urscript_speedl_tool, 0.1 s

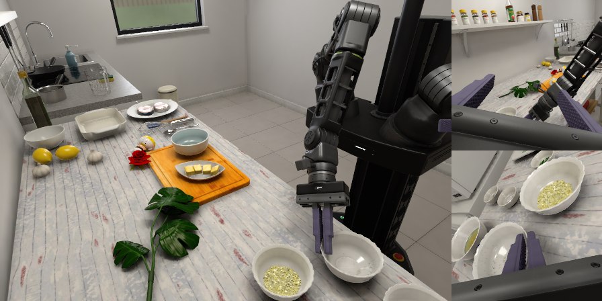R 190 493 405, -15 58 -80, -82 38 42, 7. L 410 224 433, -97 7 23, 23 39 89, 110. Camera 1394, -3 50 86, 100 5 0

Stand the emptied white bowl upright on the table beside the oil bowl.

speedl(in_tool([-0.003, 0.000, -0.007, -0.02, -0.03, -0.01]), a=5) # right
rq_move(186) # right
speedl(in_tool([0.000, 0.000, 0.000, 0.00, 0.00, 0.00]), a=5) # left
rq_move(0) # left
